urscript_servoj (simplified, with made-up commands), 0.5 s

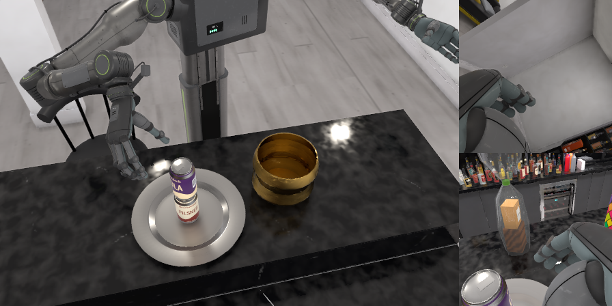R joints 25 73 124 -129 85 -82, 623 -475 1351, 46 39 -80, 65 -76 1, 108, tips 18 -8 148, 25 118 149, 4 118 149, -15 119 144, -32 119 124. L joints 3 74 112 19 -18 156, 668 516 1396, 72 -69 8, -69 -71 14, 114, tips 18 13 147, 25 -124 148, 5 -124 149, -15 -125 145, -33 -123 122. Torso joints 932. Camera 1262 -595 2085, -57 31 -76, 47 88 0
right: servoj([0.4350, 1.2749, 2.1627, -2.2452, 1.4902, -1.4241])
right: rq_move(14)
right: set_thumb([0.018, -0.008, 0.148])
right: set_index([0.025, 0.118, 0.149])
right: set_middle([0.004, 0.118, 0.149])
right: set_ring([-0.015, 0.119, 0.144])
right: set_little([-0.032, 0.119, 0.124])
left: servoj([0.0603, 1.2921, 1.9564, 0.3257, -0.3226, 2.7191])
left: rq_move(0)
left: set_thumb([0.018, 0.013, 0.147])
left: set_index([0.025, -0.124, 0.148])
left: set_middle([0.005, -0.124, 0.149])
left: set_ring([-0.015, -0.125, 0.145])
left: set_little([-0.033, -0.123, 0.122])
set_torso([0.932])

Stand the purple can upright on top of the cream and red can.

right: servoj([0.2267, 1.6658, 2.1667, -2.0610, 1.1331, -1.2784])
right: rq_move(15)
right: set_ring([-0.014, 0.119, 0.144])
right: set_little([-0.033, 0.122, 0.123])
left: servoj([0.0644, 1.2878, 1.9546, 0.3375, -0.3259, 2.7043])
